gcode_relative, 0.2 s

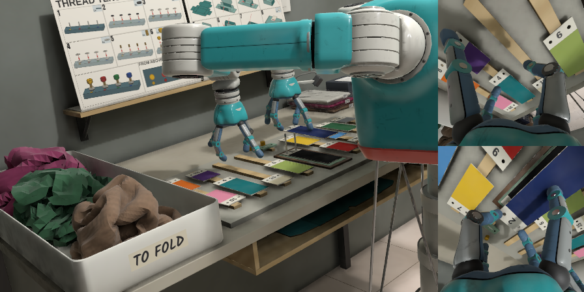R 438 -67 99, 0 -1 -100, 18 98 -1, 42, tips 0 -28 123, 76 0 122, 0 27 123, -76 0 121. L 469 134 81, 0 -1 -100, -20 -98 1, 57, tips 0 36 124, 92 0 112, 0 -35 123, -91 0 113. Base. Camera -318 1101 456, 63 -73 -27, -77 -62 -13

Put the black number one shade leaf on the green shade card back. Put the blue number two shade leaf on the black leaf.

T1 G91 G1 X-0.1 Y1.3 Z-1.1 A0.0 B0.0 C0.0 S26.8
T2 G91 G1 X5.4 Y33.5 Z-11.1 A0.2 B-0.6 C-0.5 S57.6
